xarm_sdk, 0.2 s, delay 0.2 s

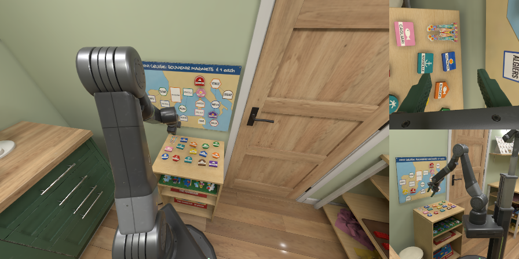R 482 -381 200, 43 -33 -84, 56 -64 53, 62. Base. Head -40 40. Camera -104 -56 742, 59 -49 -64, -64 -77 0
arm.set_servo_cartesian([481.6, -380.8, 199.6, 147.7, -5.1, 44.2])
arm.set_gripper_position(476)
base.move(0.0, 0.0, 0.0)
head.move(-40.0, 39.8)

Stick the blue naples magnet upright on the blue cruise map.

arm.set_servo_cartesian([482.1, -319.7, 109.2, 165.8, -3.0, 43.4])
base.move(-0.1, 0.0, 0.0)
